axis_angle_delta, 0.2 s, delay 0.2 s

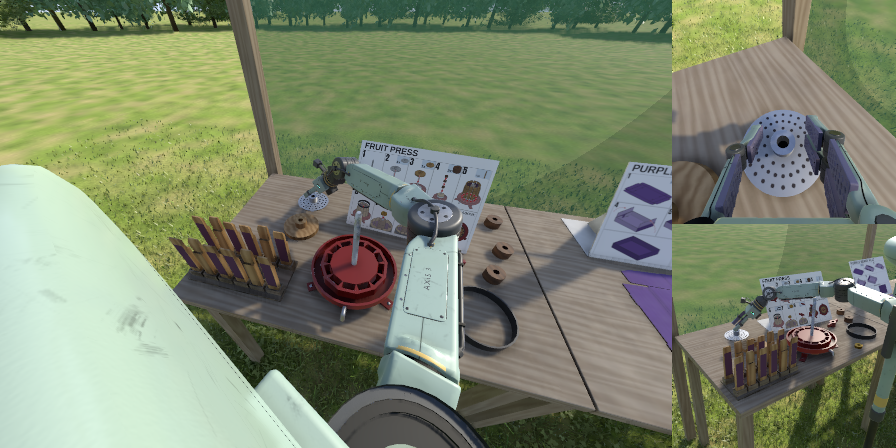R 747 590 815, 8 70 -71, 99 -11 0, 53. Base. Camera 220 51 1352, 56 45 -69, 62 -78 0

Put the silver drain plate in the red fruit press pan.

position: 0.0 0.0 -2.2; rotation: 0.41 -0.71 -0.57 0.1; gripper: 4.8
